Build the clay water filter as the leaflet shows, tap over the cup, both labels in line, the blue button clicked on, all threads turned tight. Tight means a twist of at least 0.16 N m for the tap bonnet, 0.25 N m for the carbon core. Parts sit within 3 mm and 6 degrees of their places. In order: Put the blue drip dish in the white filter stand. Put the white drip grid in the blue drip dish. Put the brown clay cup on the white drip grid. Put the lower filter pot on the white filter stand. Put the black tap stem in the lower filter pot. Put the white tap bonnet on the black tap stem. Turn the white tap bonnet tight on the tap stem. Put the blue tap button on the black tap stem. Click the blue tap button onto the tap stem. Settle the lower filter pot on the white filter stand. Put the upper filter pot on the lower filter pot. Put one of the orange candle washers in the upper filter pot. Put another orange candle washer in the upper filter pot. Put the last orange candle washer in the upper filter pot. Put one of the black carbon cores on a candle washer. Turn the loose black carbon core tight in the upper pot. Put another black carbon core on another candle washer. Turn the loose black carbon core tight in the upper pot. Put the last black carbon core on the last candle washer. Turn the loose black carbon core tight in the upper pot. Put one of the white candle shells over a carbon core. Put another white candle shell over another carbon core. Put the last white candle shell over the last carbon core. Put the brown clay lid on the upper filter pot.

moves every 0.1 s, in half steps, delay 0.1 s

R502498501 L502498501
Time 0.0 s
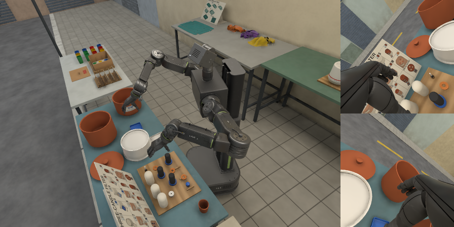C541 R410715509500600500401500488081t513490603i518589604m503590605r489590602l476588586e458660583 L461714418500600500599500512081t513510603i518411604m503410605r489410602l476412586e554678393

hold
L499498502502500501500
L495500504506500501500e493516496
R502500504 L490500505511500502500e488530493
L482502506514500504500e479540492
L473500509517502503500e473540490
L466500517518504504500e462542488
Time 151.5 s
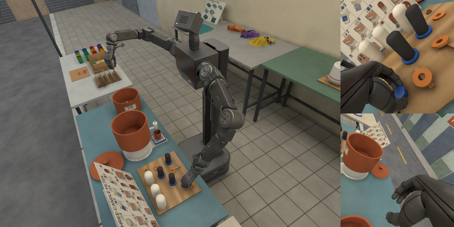C541 R377668582500600500465500406025t513521604i520558605m505558605r492534556l482533550e441640648 L494778406500600500588500547021t513477604i520444605m505443605r492466555l482467549e554672427

Lt500493498i500501499r500500499l500500499
Lt501486496i499504498m500503498r500500497l500500498
Lt502482495i499507498m500506498
R506508487499496502500t500496500i500504500m500505500 L501476503t502485496i499508498m500507497l501500498
R514520459500486504500 L497436505i499509498m500509497r500500498l501500498
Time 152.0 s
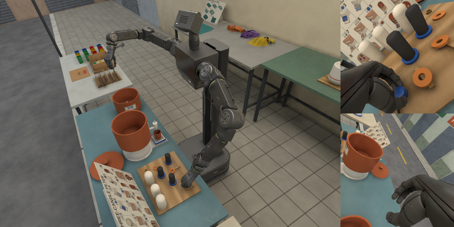C541 R377668582500600500465500406025t513521604i520558605m505558605r492534556l482533550e441640648 L494778406500600500588500547017t513475603i520445605m505444605r492466554l482467548e554672427

R522534431499478509500i500504500 L491400518500502500500t501486496r500500498
R526542413500472512500 L482386541500504500500r500500498l500500498
R530546403500470512500 L471398569502508501500t501485495r500500498l500500498
R531546401498470511500e469496459 L460418595502510501500
R529548400498468511500 L450438610503512499500r500500498l500500498
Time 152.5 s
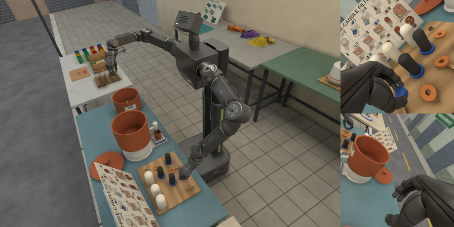C541 R381675569495600499480498402033t513517604i520562605m505562605r492534556l482533550e437641644 L492760411500600499589501545017t513475604i520447605m505445605r492466551l482467545e562661427

R528548402497468512500 L443448618500512500500
R528548402497468512500 L441454621500512500500
R528548402497470512500 L441456621500512500500r500499498l500499499
R530548403498470511500e463506435 L443458622502514501500
R530548403498470511500e463506427 L443458622502514501500
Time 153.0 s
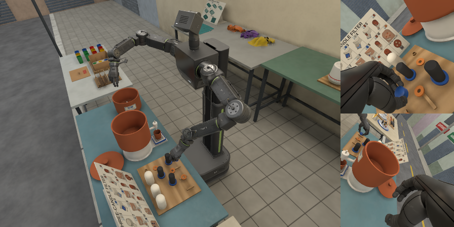C541 R387686545486599496505497400033t513517604i520562605m505562605r492534556l482533550e428641631 L479748437500600499593500537017t513475604i520446605m505445605r492466548l482466543e558661426

R530546403497468512500 L443458622502514501500e416510488
R528548402499468513500 L441458621500512500500t502485495r499499499l500499500e400512490
R528548402499468513500 L443458622500512500500e391510493
R528548402497468512500 L442458619500512500500e384512501
R529548405498470511500 L444458620500512500500e374510509
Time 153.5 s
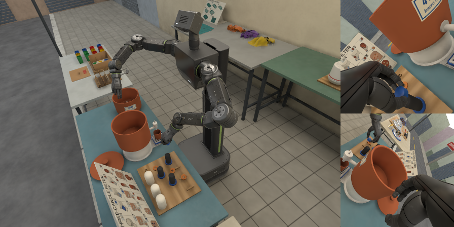C541 R391695526480598493525498403033t513517604i520562605m505562605r492534556l482533550e423643618 L467740460500600499596500529017t513475604i520446605m505445605r491465547l482465543e543663424

R528550409498472511500 L443458622502512501500e369506517
R525552422498476511500 L443458622502514501500e361498531
R520558442497482508500 L443458622502514501500e361494541
R512560465499488506500 L444458616500512500500
R508558484 L447460611500512500500e381494555
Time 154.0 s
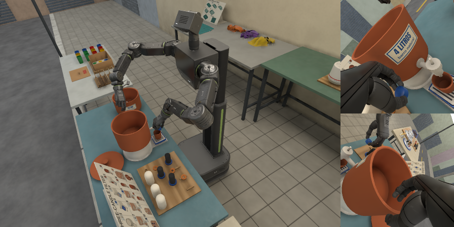C541 R396707508475596487544500410033t513517604i520562605m505562605r492534556l482533550e419649602 L455732485500600500598500520017t513475604i520446605m505445605r491465547l482465543e515664428

R505550496 L459474592500510500500e402490552
R504542500 L470494566e430494541
R503530502 L485506540502504501500
L494508517
hold
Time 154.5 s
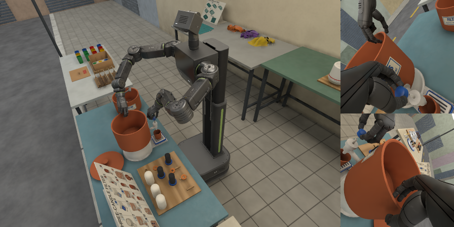C541 R397717506474596486546500411033t513517604i520562605m505562605r492534556l482533550e419655598 L446728502500600500599500514017t513475604i520446605m505445605r491465547l482465543e496663438

hold
hold
hold
hold
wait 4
R501498503500498500500 L503508499498500499500t503476490i498513495m499513494r500499500
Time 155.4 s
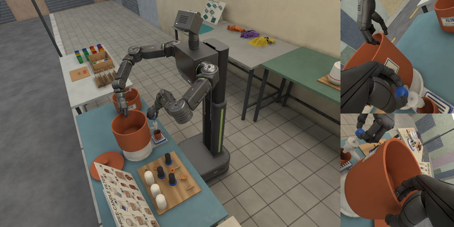C541 R397718506474596486546500411033t513517604i520562605m505562605r492534556l482533550e419655598 L446729503500600500599500513017t513475604i520446605m505445605r491465547l482465543e495663438

Rt500502500i500498500m500498500 L502514497t504469485i497517493m499516492
Rt500504500i500496500m500495500 L502518497t504468484
Ri500496500 L503518499t504467484i497518493m499518492
Rt500504500i500496500m500495500 L502516501t504468484m499517492
Ri500496500m500495500 L502514501t503470486i497516494m500516493
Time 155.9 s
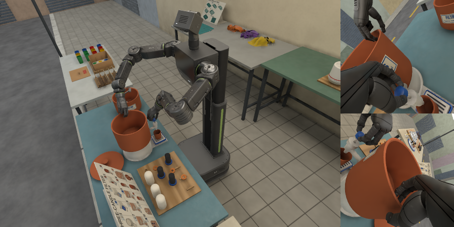C541 R397718506474596486547500412026t513520604i520559605m505558605r492534556l482533550e419656598 L446732503500600499599500513014t514474604i521448605m503446605r491464547l482465543e495665438

Rt500503500i500496500m500495500 L502512501t502475489i497512495m503514493
Ri500496500m500495500 L502514501t501482493i497509497m503511495
R502500501t500503500i500496500m500495500 Lt501483493i497508497
Rt500503500i500496500m500495500 Lt500485495i498507498m500511496
Rt500503500i500495500m500495500 L503508499m500511496
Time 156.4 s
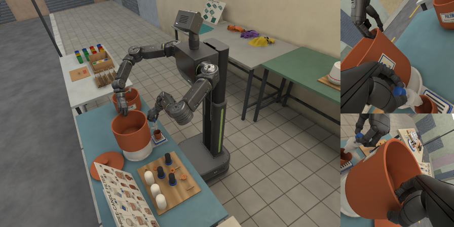C541 R397718506474596486547500412015t513524604i520553605m505551605r492534556l482533550e419656598 L446733503500600500599500513014t514473603i520449604m505445605r491464547l482465543e495666438

Rt500503500i500495500m500495500 Lt501479492i499509497m500513495
Rt500503500i500495500m500495500 Lt501477491i498509497m500514494
Rt500504500i500495500m500495500
Ri500495500m500499500 Lt502476490i498510497m500515494
Rt499500500i500497500m500499499 L503504499t501479492i498508497m500512495
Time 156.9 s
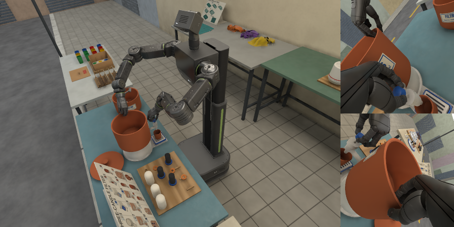C541 R397718506474596486547500412005t513528604i520546606m505545606r492534556l482533550e419656598 L446733503500600500599500513013t513473603i520449604m505445605r491464547l482465543e495666438

Rt502521491i497490495m499489493r500500499l501500499 L503498499t500482494i499507498m500511496
Rt506539476i495481488m498479486r500500497l501500498 L503494499t500484495i499505498m500510496
Rt509547461i493474482m496474480 L502494501t500486496m500509497
Rm496475481l501500498 L501494503t500487496i499504499
Rm497474481r500500498l501500498 L501496506t499492498i499501500m500507498
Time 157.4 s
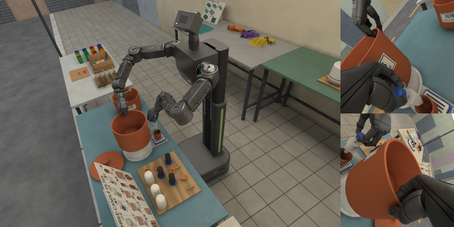C541 R397718506474596486547500412000t513531603i519544605m506543604r492534553l482533548e419656599 L446733503500600500599500513014t513474604i520449604m505445605r491464547l482465543e495666438

Rr500500498 L500496507
Rr500500498l500500498 L501498506
hold
Rm497474480r500500498l500500498
Lt500492497
Lt500492498i500501500
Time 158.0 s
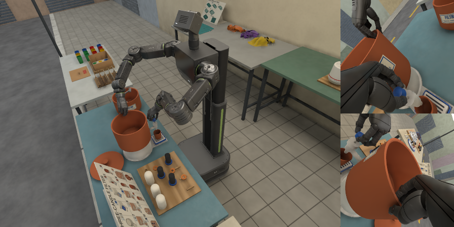C541 R397718506474596486547500412000t513531603i519544605m505543605r492533550l482533545e419656599 L446732504500600499599500514015t512475604i520449605m505445605r491464547l482465543e495666439

Rr500501498l500501499
L502500501
L503502502
L503506502
L502510501
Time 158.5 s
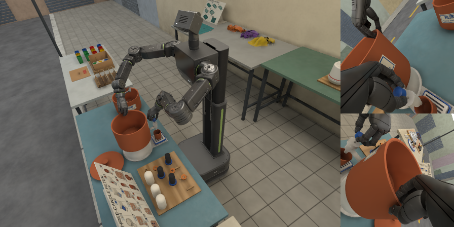C541 R397718506474596486547500412000t513531603i519544605m505543605r492534548l482534544e419656599 L446733504500600499599500514015t513475604i520448605m505445605r491464547l482465543e495666439

L502512501
L502512501e496502502
L503508499
hold
hold
